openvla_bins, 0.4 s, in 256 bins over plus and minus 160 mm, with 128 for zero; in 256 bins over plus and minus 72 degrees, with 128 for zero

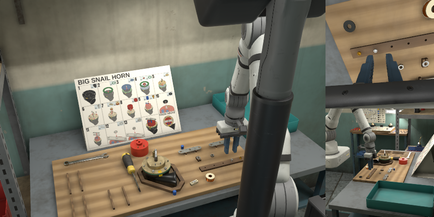R 255 154 1266, 1 87 49, -97 12 -20, 22. Base. Camera 1704, -1 -87 -50

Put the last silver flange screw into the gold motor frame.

133 130 130 128 129 129 51 128 128 128
